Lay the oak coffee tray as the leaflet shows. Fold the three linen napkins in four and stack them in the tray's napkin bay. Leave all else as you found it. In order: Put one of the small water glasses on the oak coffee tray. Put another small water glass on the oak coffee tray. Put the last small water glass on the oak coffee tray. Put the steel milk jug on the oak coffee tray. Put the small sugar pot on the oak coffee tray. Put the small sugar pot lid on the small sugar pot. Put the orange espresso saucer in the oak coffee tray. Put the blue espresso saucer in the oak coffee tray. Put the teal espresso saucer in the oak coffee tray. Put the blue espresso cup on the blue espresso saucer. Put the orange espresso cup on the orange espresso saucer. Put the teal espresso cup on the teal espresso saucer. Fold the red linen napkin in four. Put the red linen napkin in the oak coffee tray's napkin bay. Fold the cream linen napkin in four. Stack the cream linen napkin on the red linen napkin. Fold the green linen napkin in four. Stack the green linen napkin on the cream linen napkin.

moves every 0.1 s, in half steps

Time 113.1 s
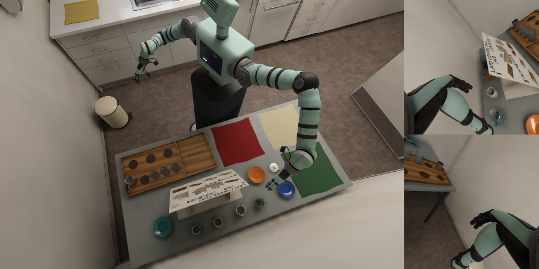C567 R398742453500600500423500437072t513497605i518581605m503582606e426730534 L580726284499600501567500575080t513507604i518415605m503414606e596646362

L500494502
hold
R500500502 L500498502
R500508502e490488512 L500508502e500508500
R500520502e482482521 L500518502e496520499
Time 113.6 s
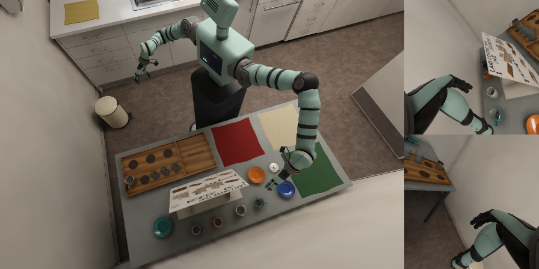C567 R398744453500600500423500437072t513497605i518581605m503582606e425729536 L580728284499600500567500575080t513507604i518415605m503414606e596646362

R500530502e480494519 L500528502e490530498
R500538502e483504515 L498536502e488536498
R500546502e485510515 L498546502e491540496
R500548502e490514512 L500548502500500498500e491542494
R500542502e490516508 L500542502e491538496
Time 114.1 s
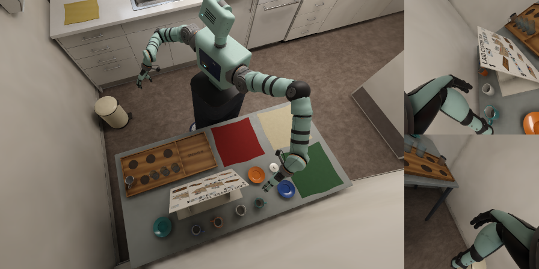C567 R398757453500600500423500437072t513497605i518581605m503582606e421731540 L580741284500600501567499575080t513507604i518415605m503414606e594657361

R500538502e489518506 L502536502e490536498
R500536502500500498500e489520504 L502534502e490536498
R500538502e489520504 L500536502e489536496
R500536502e491518504 L500534502e489534496
R502536502e491520504 L500536502e489534496
